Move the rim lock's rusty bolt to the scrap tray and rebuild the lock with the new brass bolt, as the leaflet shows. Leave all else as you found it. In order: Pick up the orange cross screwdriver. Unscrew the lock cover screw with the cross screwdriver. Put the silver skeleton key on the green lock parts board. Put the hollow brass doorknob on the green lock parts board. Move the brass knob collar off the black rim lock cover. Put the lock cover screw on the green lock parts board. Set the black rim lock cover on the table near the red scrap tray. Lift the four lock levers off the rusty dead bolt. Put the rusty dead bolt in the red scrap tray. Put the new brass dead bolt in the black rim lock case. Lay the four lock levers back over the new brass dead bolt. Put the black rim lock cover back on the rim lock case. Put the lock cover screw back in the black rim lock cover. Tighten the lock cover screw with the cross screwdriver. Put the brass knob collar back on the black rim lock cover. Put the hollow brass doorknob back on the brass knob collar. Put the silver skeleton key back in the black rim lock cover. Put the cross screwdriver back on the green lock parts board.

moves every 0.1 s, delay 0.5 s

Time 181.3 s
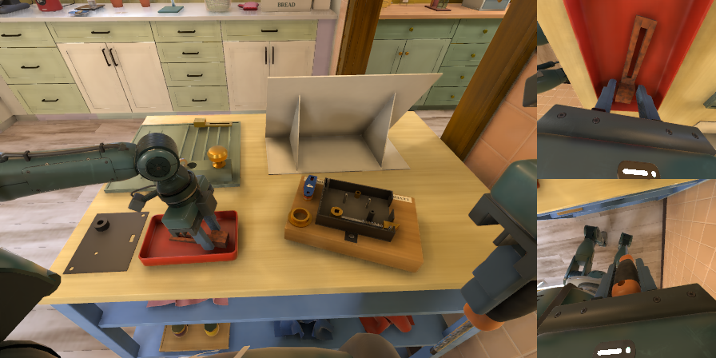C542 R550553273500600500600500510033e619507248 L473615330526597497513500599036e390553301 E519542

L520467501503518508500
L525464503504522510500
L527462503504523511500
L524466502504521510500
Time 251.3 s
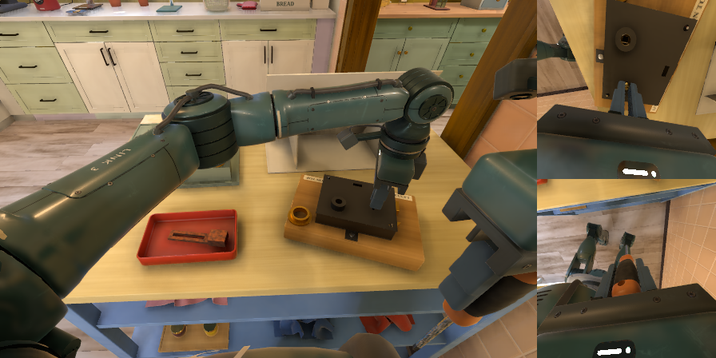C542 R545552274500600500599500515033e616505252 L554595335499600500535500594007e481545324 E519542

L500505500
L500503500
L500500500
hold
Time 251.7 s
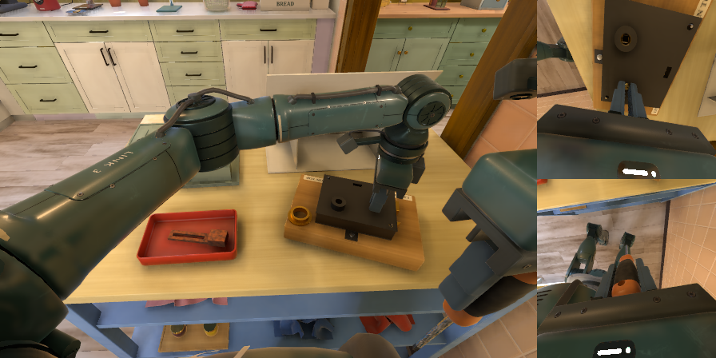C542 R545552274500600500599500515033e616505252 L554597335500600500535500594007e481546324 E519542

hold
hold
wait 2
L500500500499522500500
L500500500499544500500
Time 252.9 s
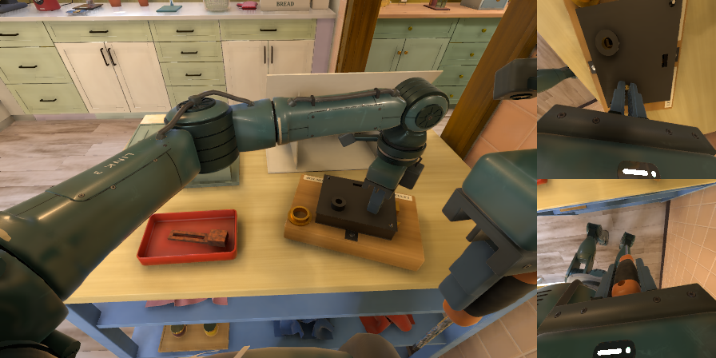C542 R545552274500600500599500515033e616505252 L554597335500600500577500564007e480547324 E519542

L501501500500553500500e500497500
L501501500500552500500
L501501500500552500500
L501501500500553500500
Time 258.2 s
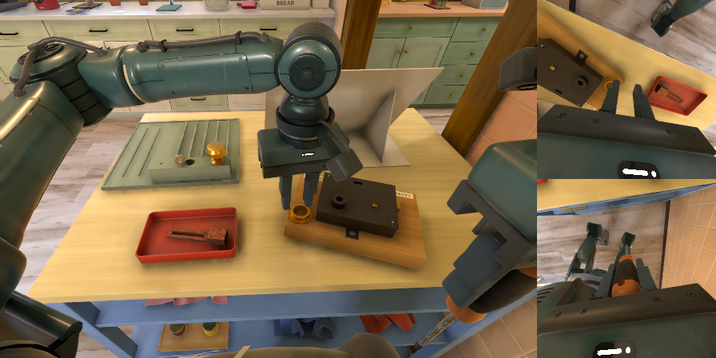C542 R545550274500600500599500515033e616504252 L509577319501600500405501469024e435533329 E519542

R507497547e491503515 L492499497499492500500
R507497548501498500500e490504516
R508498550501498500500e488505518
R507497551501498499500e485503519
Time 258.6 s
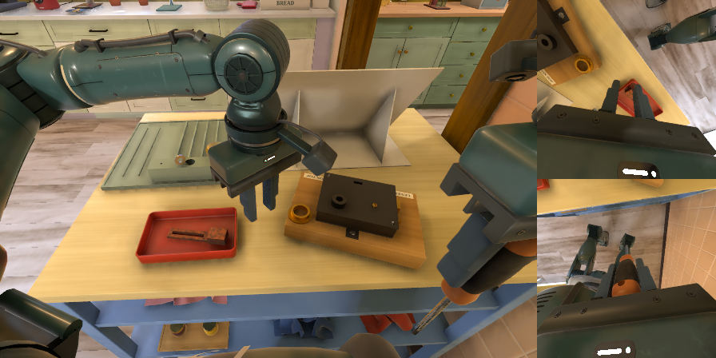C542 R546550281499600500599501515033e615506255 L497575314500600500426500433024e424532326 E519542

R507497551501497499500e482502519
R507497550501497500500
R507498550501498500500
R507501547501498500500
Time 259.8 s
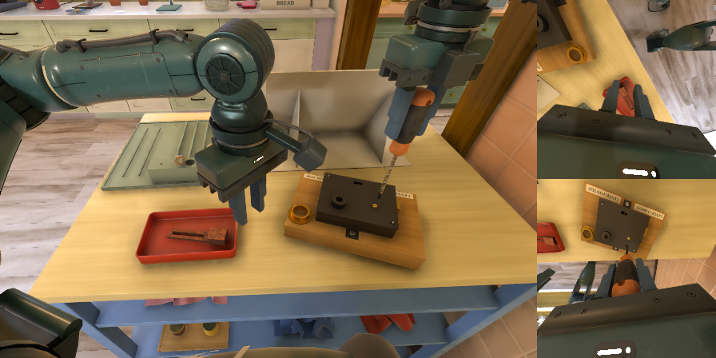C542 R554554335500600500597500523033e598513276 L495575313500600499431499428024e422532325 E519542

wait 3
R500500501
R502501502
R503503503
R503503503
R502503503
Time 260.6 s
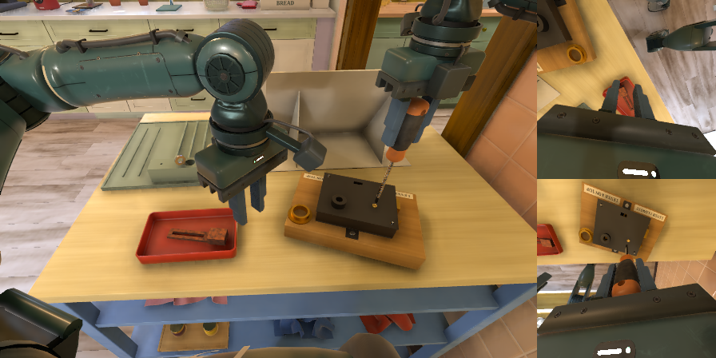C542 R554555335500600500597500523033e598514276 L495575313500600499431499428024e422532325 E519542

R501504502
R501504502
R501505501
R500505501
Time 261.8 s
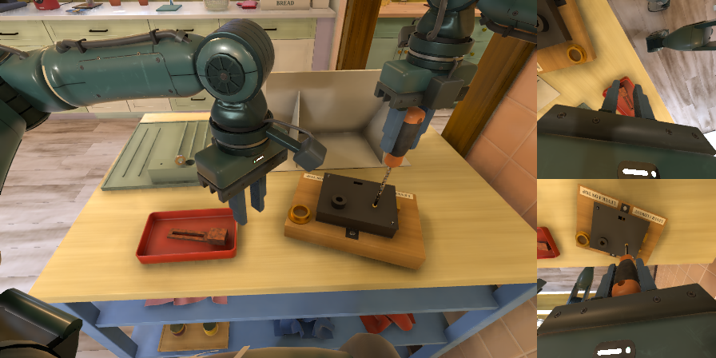C542 R555560337499600500597501523033e598517277 L495575313500600500431500428024e422532326 E519542

hold
hold
R500503500
R499505500500503500500
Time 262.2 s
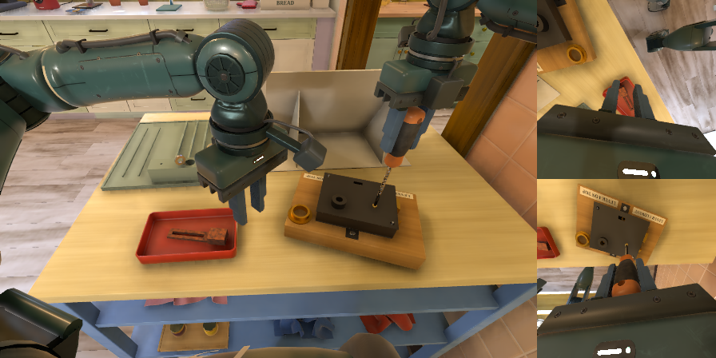C542 R555560337500600500597501523033e598517277 L495575313500600499431499428024e422532325 E519542

R500506500500522500500
R501506500500542500500
R501506500500552500500
R501506500500554500500
R502505500500554500500
R502505500500554500500e500493497
R501505500499555500500e499492497
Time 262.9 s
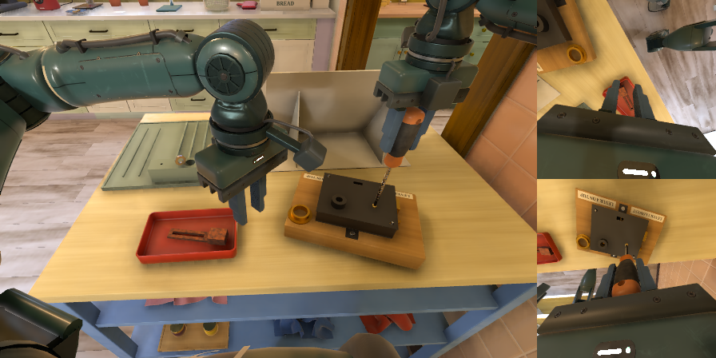C542 R555560337500600500600500501033e599516277 L495575313500600500431500428024e422532326 E519542

R501505499499554499500e499494498
R501505499500554499500e500494498
R501505498500553499500e500494497
R501505499499555499500e499493497
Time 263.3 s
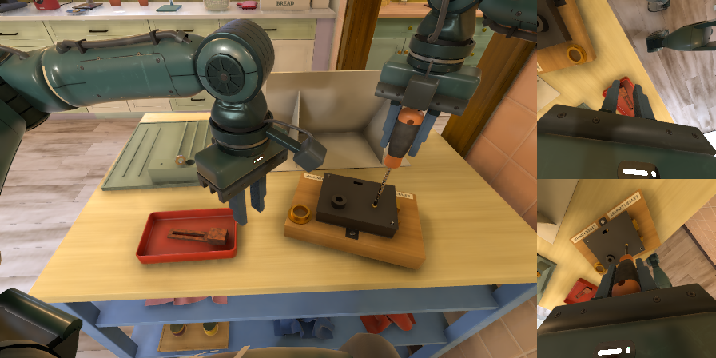C542 R556560337499600500570501428033e599514276 L495575313500600500431500428024e422532326 E519542

R501505499499555499500e498493498
R500506499499554499500e498493497
R500506498499554499500e497493498
R500506499499554499500e496492498
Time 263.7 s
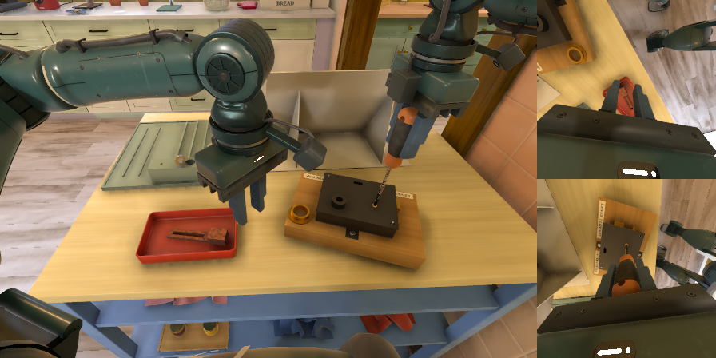C542 R556560336499600501497501400033e598511274 L495575313500600500431500428024e422532326 E519542

R500506499499554499500
R500506499499554499500
R499506499499555499500
R499506500499554499500
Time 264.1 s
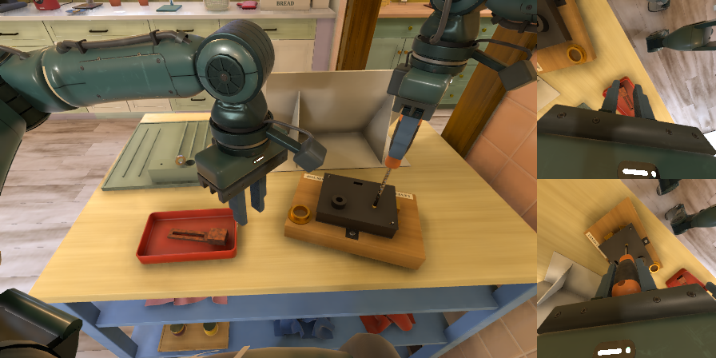C542 R556560336499600501425500433033e597507273 L495576313500600499431500428024e422532326 E519542

R499506500499555499500
R500506500499554499500e491490499
R500506501499554499500e490489498
R500506501499554499500e490490499
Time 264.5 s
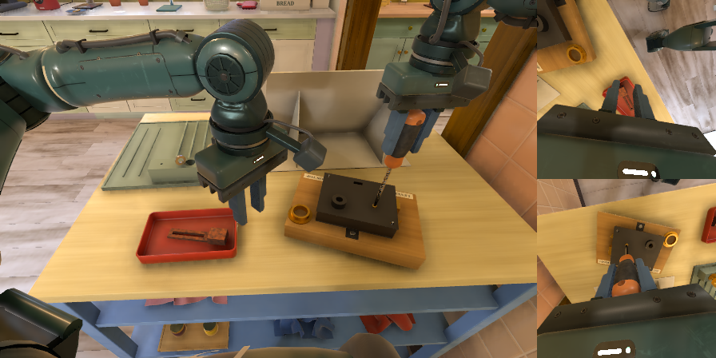C542 R556560336499600501400499508033e596503272 L495575313500600500431500428024e422532326 E519542

R500506501499550499500e491491499
R501506501499531500500e494495500
R501506500499512500500e497499500
Re499501501
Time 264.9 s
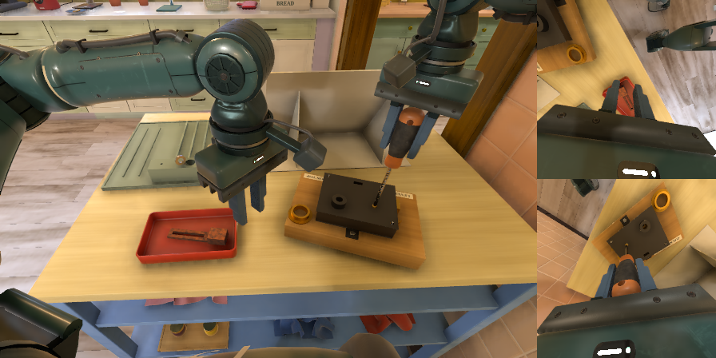C542 R555560336499600501437499578033e592498271 L495575313500600500431500428024e422532326 E519542

hold
R501505500
R500501500499498499500
R500498500500496499500
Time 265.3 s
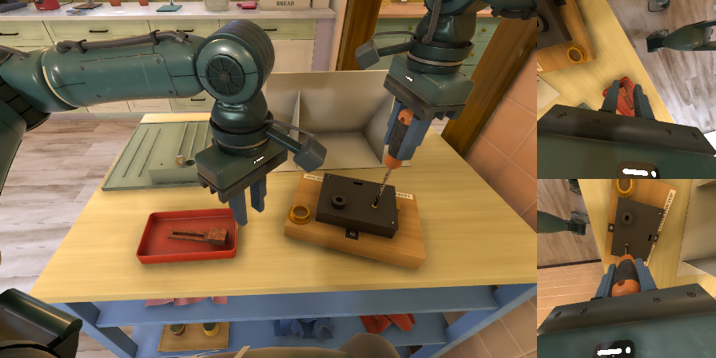C542 R555560336499600500490499599033e590496270 L495576313500600500431500428024e422532326 E519542

R500496499
R501495499500495500500
R500497499500478500500
R500500500500458500500
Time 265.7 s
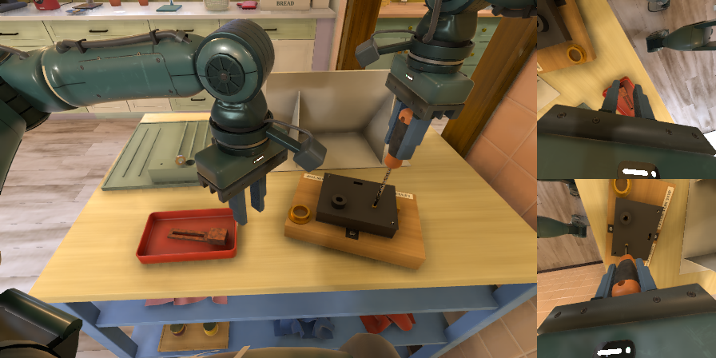C542 R555560336499600500490500599033e589495270 L495575313500600499431500428024e422532325 E519542

R501501499500449500500
R501500499500448500500
R501500499500448500500
R501500499500447501500
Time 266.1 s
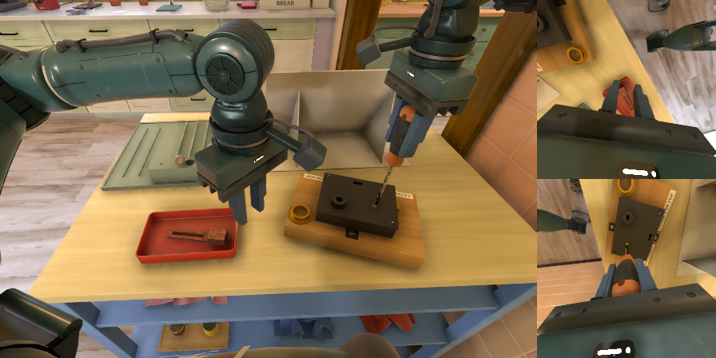C542 R555559336500600500474500596033e590496270 L495575313500600499431500428024e422532325 E519542

R501500499500448501500e505508502
R501500500500447500500
R501500500500447500500
R501500500500448500500
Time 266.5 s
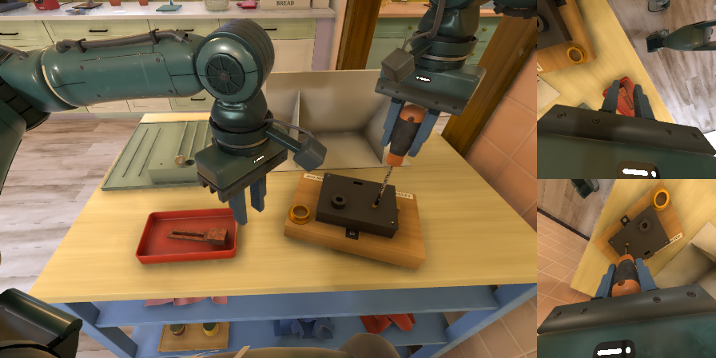C542 R555559335500600500413500550033e594501271 L495575313500600499431500428024e422532325 E519542

R501500501500448500500
R500500501500447501500e503507502
R501500501500448501500
R501500501500447500500
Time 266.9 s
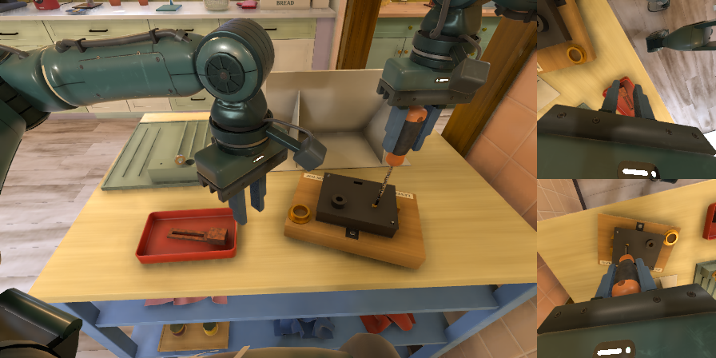C542 R556559335500600500404500472033e596505272 L495575313500600499431499428024e422532325 E519542

R500500501500447500500
R499499502500447501500
R500500501500448500500e501506502
R500500501500448500500
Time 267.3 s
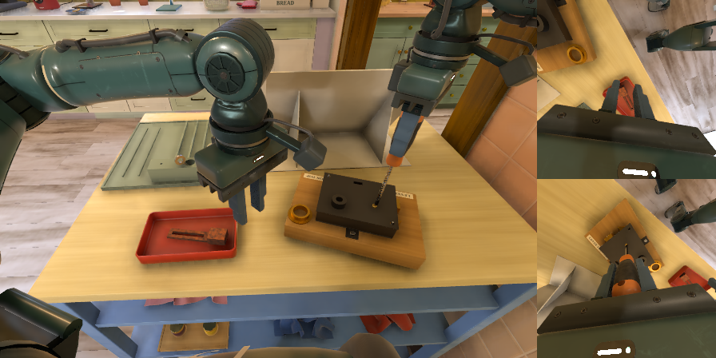C542 R556559336500600500452500412033e598509274 L495575313500600499431500428024e422532325 E519542

R499500501500447500500
R498500501500447501500
R499500501500448501500e500504502
R499500501500448500500
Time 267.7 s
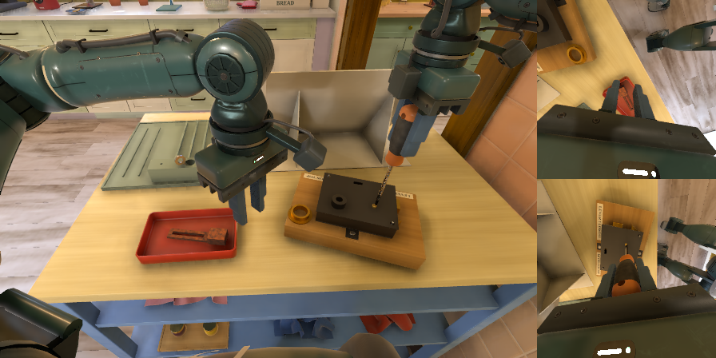C542 R556559336500600500529500404033e598512275 L495575313500600499431499428024e422532325 E519542

R498499500500447500500
R499500500500451500500
R499500500500470500500
R500500500500489500500
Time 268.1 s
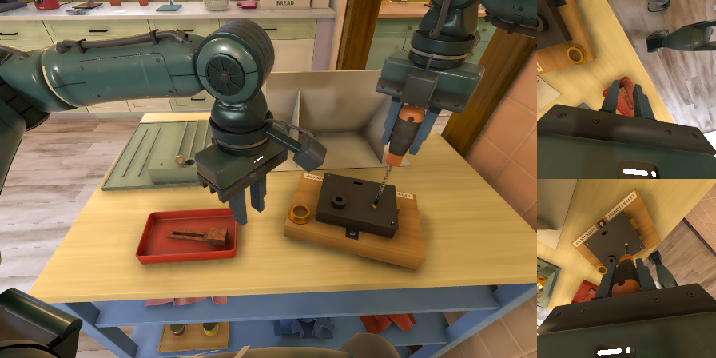C542 R556559337499600500589500454033e598515276 L495576313500600499431499428024e422532325 E519542

hold
hold
R500502500
R500504500
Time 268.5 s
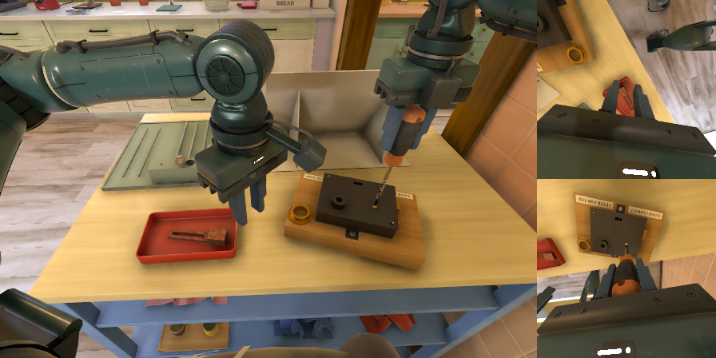C542 R555559337500600500598500518033e598517277 L495576313500600499431499428024e422532325 E519542

R500505500
R500505500500503500500
R501506500500522500500
R501506500500542500500e501495497
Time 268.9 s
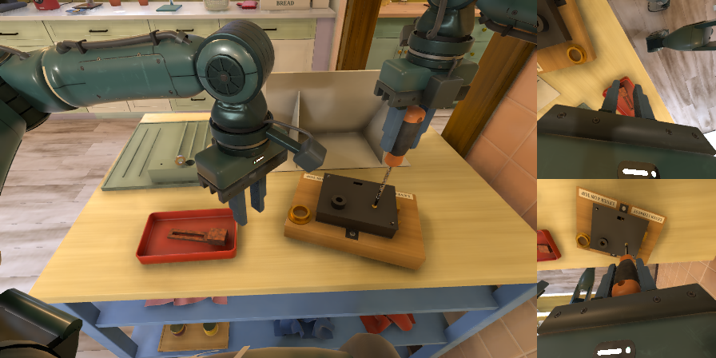C542 R555560337500600500598500520033e598518277 L495576313500600499431499428024e422532325 E519542

R502505500500552500500
R501505500499553500500
R501505499499554500500
R501505499500555499500
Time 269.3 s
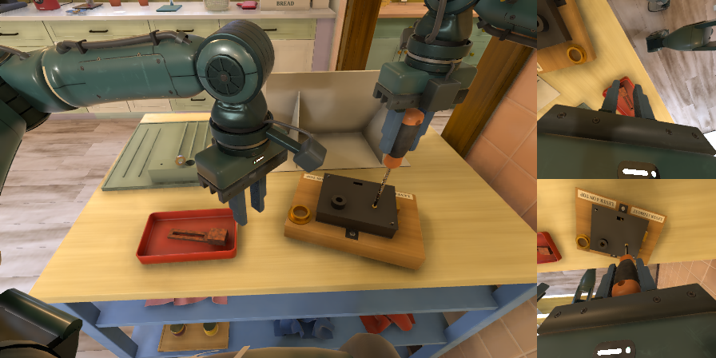C542 R555561337500600500600500506033e599518277 L495576313500600500431500428024e422532326 E519542

R501505499500554499500
R501505499499553500500
R501505499499554500500e500493497
R501505498499554499500e499492497
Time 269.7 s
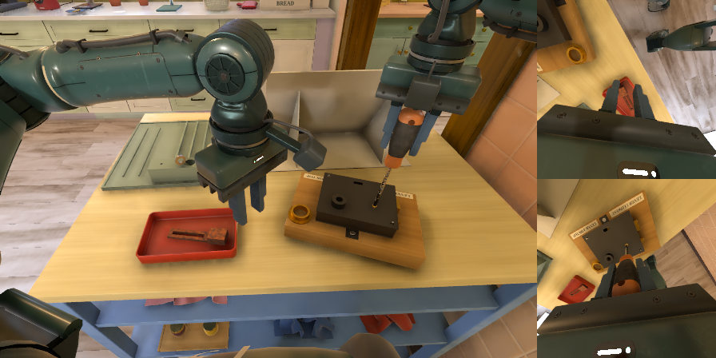C542 R556560337500600500575501434033e599515276 L495575313500600499431500428024e422532326 E519542

R500505498499554499500e499493497
R500505498499554499500e498493498
R500506498499554499500e497493498
R500506499499553499500e497493498
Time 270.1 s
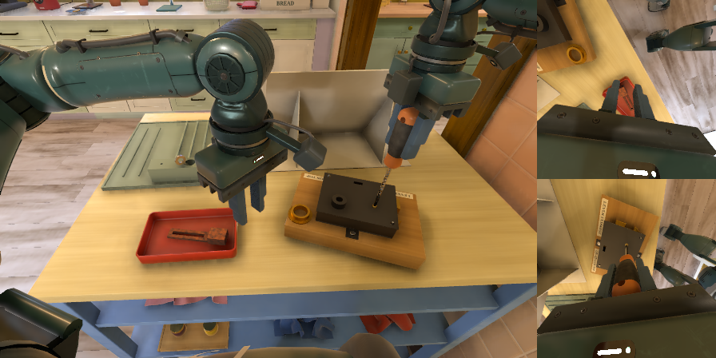C542 R556560336499600501505501400033e599512275 L495575313500600500431500428024e422532326 E519542

R500506499499554500500e496493499
R499506499499554500500e495492499
R499506499499555499500
R499506500498554499500
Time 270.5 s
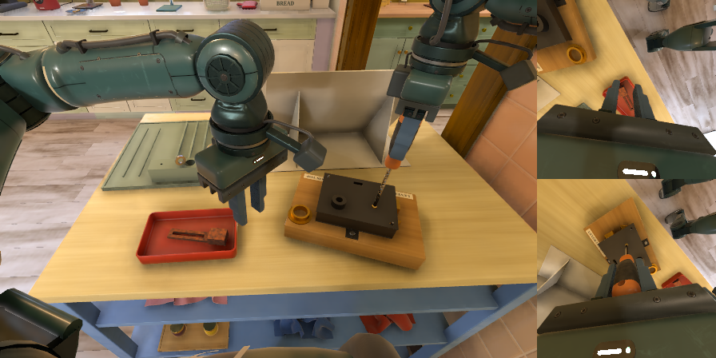C542 R556560336499600501431500427033e598508273 L495576313500600499431500428024e422532326 E519542

R499506500498553500500
R499506500499553500500
R499506500499554499500
R499506501499554499500e491490499
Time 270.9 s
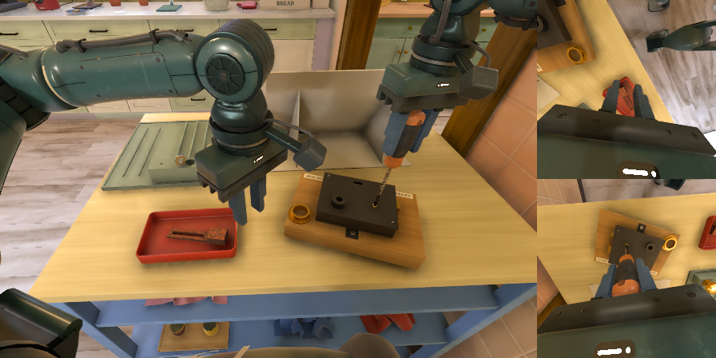C542 R555560335500600501400500500033e596504272 L495575313500600500431500428024e422532326 E519542

R500506501499554500500e490489499
R500506501499551500500
R500506501499532500500
R500506500499512499500
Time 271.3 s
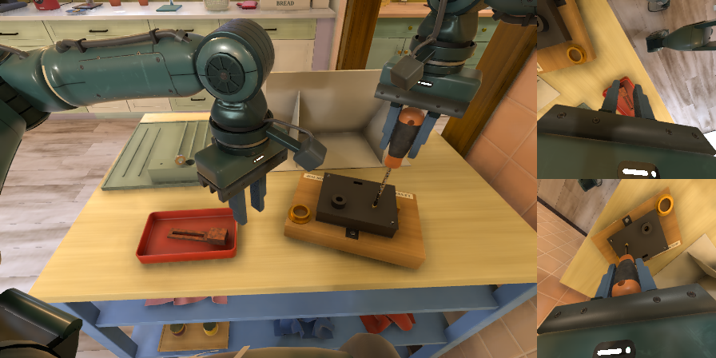C542 R555560336500600501430499571033e594501272 L495575313500600500431500428024e422532326 E519542

hold
hold
R501502500499498500500
R501498500499497500500
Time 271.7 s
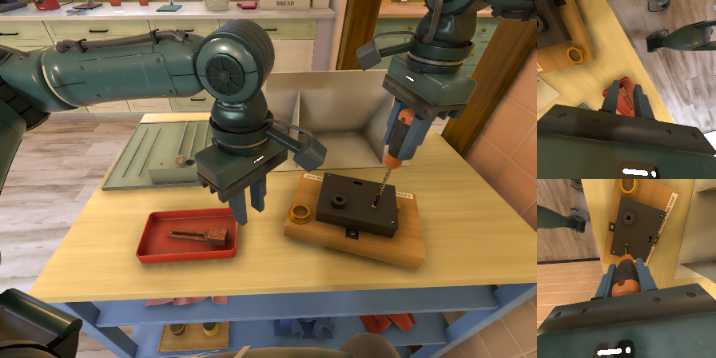C542 R555560336499600501489499599033e590497271 L495575313500600500431500428024e422532326 E519542

R501497500
R500496499500495500500
R500497499500477500500
R500499499500458500500
